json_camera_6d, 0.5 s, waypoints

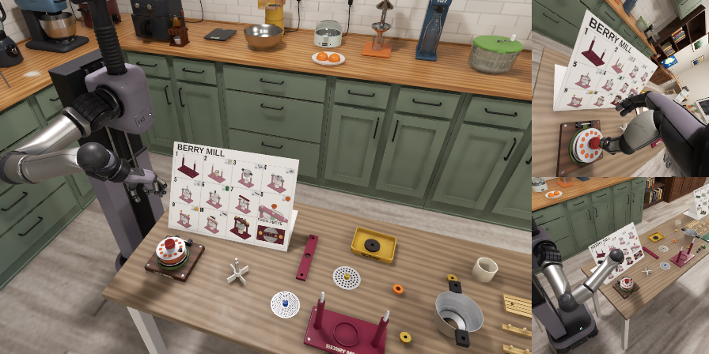R -331 52 1003, 2 77 64, 91 -28 31, 50, tips 12 8 104, 20 71 105, 5 70 105, -8 34 55. Base. Camera 921, -1 -77 -64
{"arm": {"position": [-0.331, 0.052, 1.003], "rotation": [-0.419, -0.574, 0.704, 0.908, -0.279, 0.313], "gripper": 0.050, "thumb": [0.012, 0.008, 0.104], "index": [0.020, 0.071, 0.105], "middle": [0.005, 0.070, 0.105], "ring": [-0.008, 0.034, 0.055]}, "base": [0.000, 0.000, 0.000]}

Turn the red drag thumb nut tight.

{"done": true}
